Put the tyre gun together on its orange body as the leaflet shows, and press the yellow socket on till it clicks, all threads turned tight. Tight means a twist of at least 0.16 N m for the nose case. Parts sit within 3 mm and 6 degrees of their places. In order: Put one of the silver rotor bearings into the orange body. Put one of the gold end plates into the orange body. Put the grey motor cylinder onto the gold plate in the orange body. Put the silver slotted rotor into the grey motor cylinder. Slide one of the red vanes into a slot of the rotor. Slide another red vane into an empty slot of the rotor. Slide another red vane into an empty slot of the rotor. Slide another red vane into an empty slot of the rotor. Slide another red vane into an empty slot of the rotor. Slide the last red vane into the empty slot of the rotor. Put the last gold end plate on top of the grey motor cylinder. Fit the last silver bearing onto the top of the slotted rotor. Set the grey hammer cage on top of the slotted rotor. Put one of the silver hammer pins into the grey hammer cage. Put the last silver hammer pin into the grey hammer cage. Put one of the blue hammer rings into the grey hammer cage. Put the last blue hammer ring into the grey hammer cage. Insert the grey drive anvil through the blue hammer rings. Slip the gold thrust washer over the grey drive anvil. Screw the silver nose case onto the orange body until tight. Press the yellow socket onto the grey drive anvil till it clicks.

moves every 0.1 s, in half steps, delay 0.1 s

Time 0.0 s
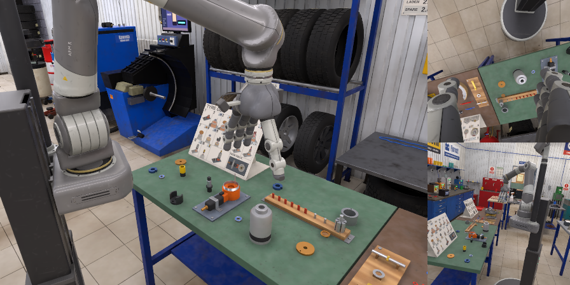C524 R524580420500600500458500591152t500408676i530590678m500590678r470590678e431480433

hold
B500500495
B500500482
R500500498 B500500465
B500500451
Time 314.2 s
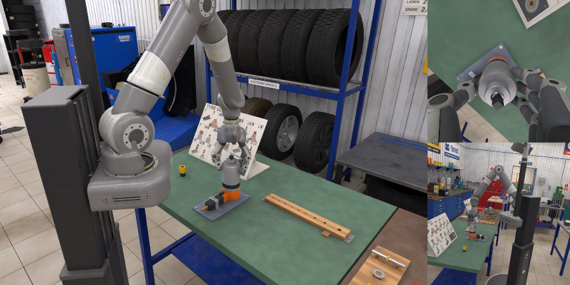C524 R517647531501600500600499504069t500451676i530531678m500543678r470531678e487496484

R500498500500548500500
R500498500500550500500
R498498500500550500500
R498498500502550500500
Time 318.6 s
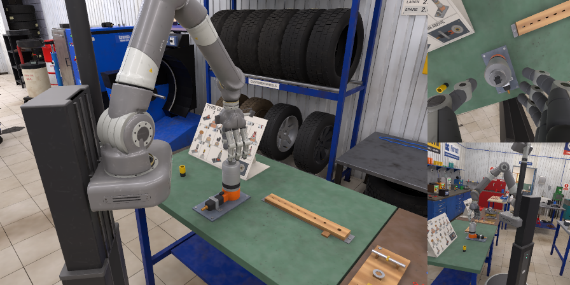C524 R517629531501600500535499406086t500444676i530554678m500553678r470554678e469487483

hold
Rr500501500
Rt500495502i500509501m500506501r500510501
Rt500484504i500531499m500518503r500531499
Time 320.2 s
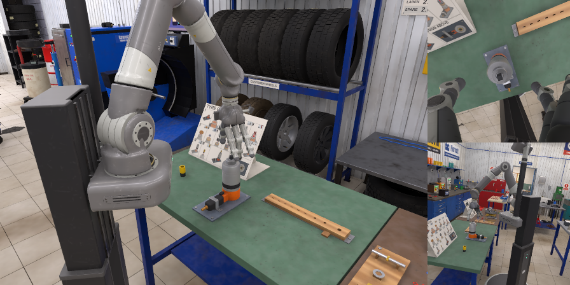C524 R515626533501600499535499406132t500421676i530624657m500577678r470621660e467486483

R462498534t500506500m500488500
R460502534t500507500m500488500
R460506534t500508500m500488500
R460508534t500508500m500488500
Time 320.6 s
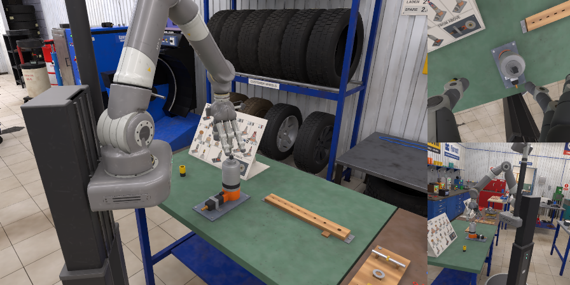C524 R507624540501600499535499406110t500428676i530625657m500562678r470621660e464486484

R462510534t500508500m500488500
R462510534t500509500m500488500
R462512532t500509500m500488500
R462514532502500502500t500510500m500488500
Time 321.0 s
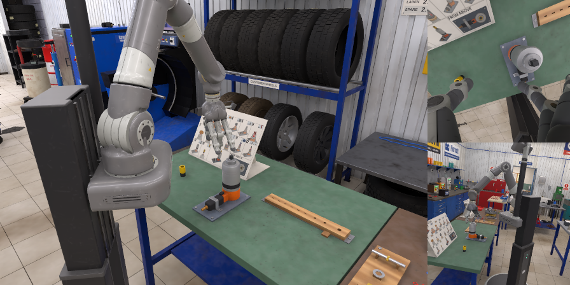C524 R499627548501600499535499406087t500437676i530625657m500547678r470621660e461488489

R462516532t500510500m500488500
R464518532t500509500m500495500
R464518532t500511500m500495500
R462518532t500512500m500496500
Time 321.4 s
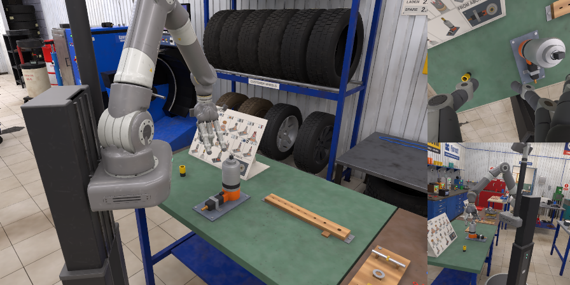C524 R491630555500600499535499406063t500448676i530625657m500534678r470621660e460490494

R465520530t500512500
R464522532t500512500
R464522532t500503499i500499500m500495499r500503497
R467524531t500507498i500496503m500487497r500501499
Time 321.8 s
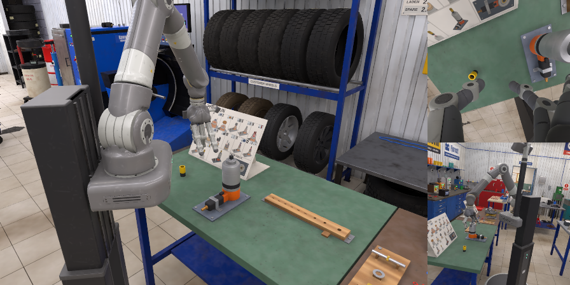C524 R482635563500600499535499406046t500461676i530625657m500531678r470621660e458493500

R467526529t500503499i500501499m500498499r500504497
R467528529t500508499i500498502m500494499r500502498
R469528529t500502501i500502498m500508502r500504496
R471530527
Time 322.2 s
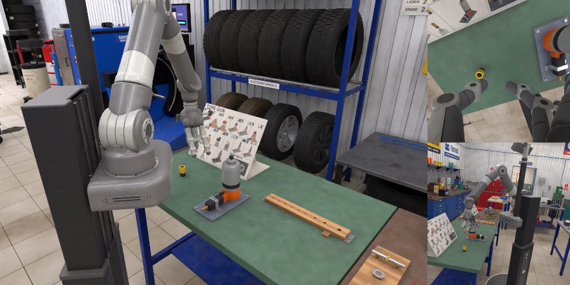C524 R475641569500600499535499406033t500467675i530623658m500524676r470622659e455498507

R469532527
R471534525
R473538523
R475540523
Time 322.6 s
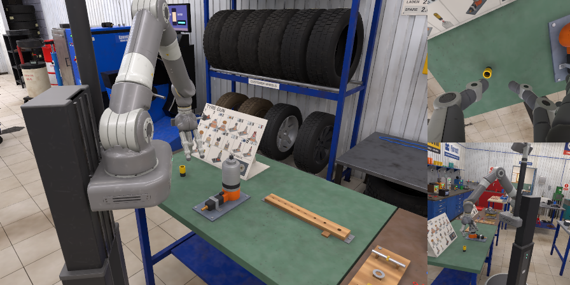C524 R468648575500600499535499406039t500467676i530624657m500530678r470624657e452504514

R477542521e501530528
R481544517e503530526
R485546511
R490542510
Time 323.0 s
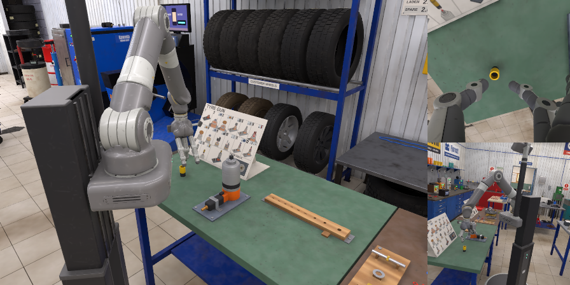C524 R463658580500600499535499406040t500467676i530624657m500530678r470624657e452511521

R494534506
R498524502
R500516498
hold
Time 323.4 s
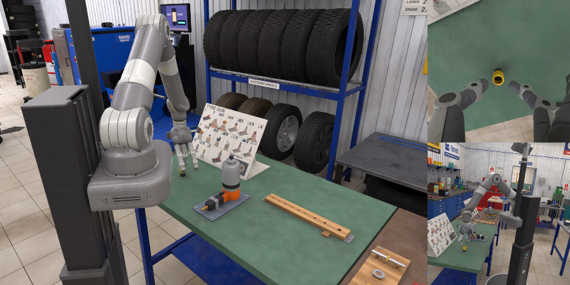C524 R461666582500600499535499406040t500467676i530624657m500530678r470624657e451516525

hold
hold
R500500500
R500502500
R498510500
